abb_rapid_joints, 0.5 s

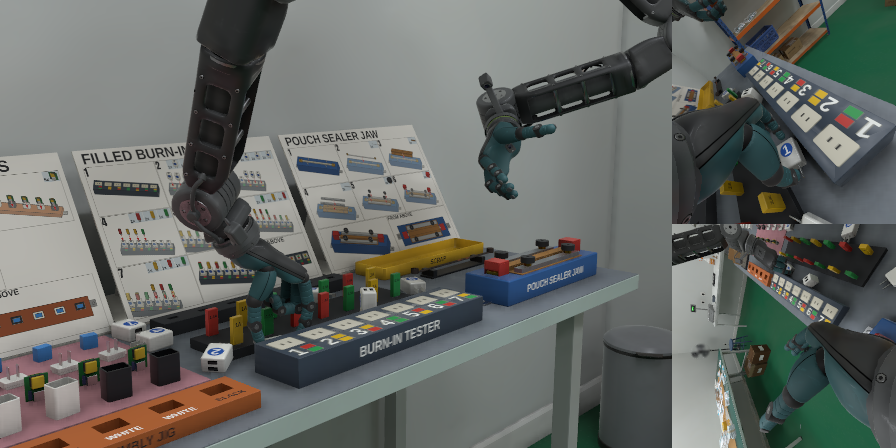R joints -53 16 -16 126 63 -88 18, -13 -20 257, -84 54 2, 38 62 -68, 96, tips 15 -12 123, 21 106 124, 4 106 125, -13 107 122. L joints 6 68 -66 90 106 -45 -122, 194 364 34, 2 3 -100, 41 91 3, 33, tips 15 -13 124, 15 -80 125, 6 -43 74, -10 -40 66. Torso joints 594. Base. Camera -470 1259 391, 53 -83 -18, -84 -54 0
T_ROB_R: MoveAbsJ [-52.6,15.7,-16.0,125.9,62.6,-87.8,18.2], vmax, fine, tool0;
T_ROB_R: g_MoveTo 96.0;
T_ROB_R: Set_thumb [14.9,-12.1,123.1];
T_ROB_R: Set_index [21.1,105.7,124.2];
T_ROB_R: Set_middle [3.9,106.4,125.3];
T_ROB_R: Set_ring [-12.5,106.7,121.6];
T_ROB_L: MoveAbsJ [6.4,68.1,-65.6,89.9,106.2,-44.8,-122.2], vmax, fine, tool0;
T_ROB_L: g_MoveTo 33.2;
T_ROB_L: Set_thumb [15.1,-13.4,124.3];
T_ROB_L: Set_index [14.8,-79.8,125.1];
T_ROB_L: Set_middle [6.2,-43.4,74.2];
T_ROB_L: Set_ring [-9.9,-40.4,66.4];
Set_torso [594.1];
Set_base [0.0,0.0,0.0];

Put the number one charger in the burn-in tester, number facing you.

T_ROB_R: Set_thumb [14.9,-12.0,123.1];
T_ROB_R: Set_index [21.1,105.6,124.2];
T_ROB_R: Set_middle [3.9,106.3,125.3];
T_ROB_R: Set_ring [-12.6,106.7,121.6];
T_ROB_L: MoveAbsJ [6.3,67.0,-65.6,88.6,106.0,-44.7,-122.7], vmax, fine, tool0;
T_ROB_L: g_MoveTo 20.6;
T_ROB_L: Set_thumb [16.0,-25.8,123.4];
T_ROB_L: Set_index [16.0,-68.3,124.1];
T_ROB_L: Set_middle [6.2,-43.5,73.4];
T_ROB_L: Set_ring [-9.9,-40.4,65.5];
Set_base [-0.1,-0.2,0.0];
